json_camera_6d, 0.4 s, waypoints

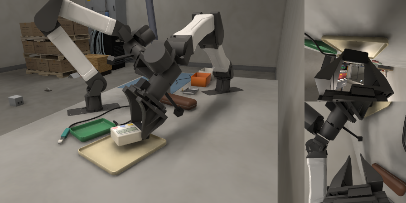R -4 -92 779, 60 63 -49, -37 76 53, 28. L -33 80 641, -61 79 -8, 49 29 -82, 60. Camera 319, -2 -95 -32
{"right": {"position": [-0.004, -0.092, 0.779], "rotation": [-0.712, 0.138, -0.689, -0.368, 0.761, 0.534], "gripper": 0.028}, "left": {"position": [-0.033, 0.080, 0.641], "rotation": [0.624, 0.544, 0.561, 0.488, 0.291, -0.823], "gripper": 0.060}}

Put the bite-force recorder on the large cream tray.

{"right": {"position": [-0.004, -0.092, 0.779], "rotation": [-0.712, 0.138, -0.688, -0.367, 0.762, 0.533], "gripper": 0.028}, "left": {"position": [-0.036, 0.087, 0.640], "rotation": [0.619, 0.563, 0.547, 0.482, 0.277, -0.831], "gripper": 0.049}}
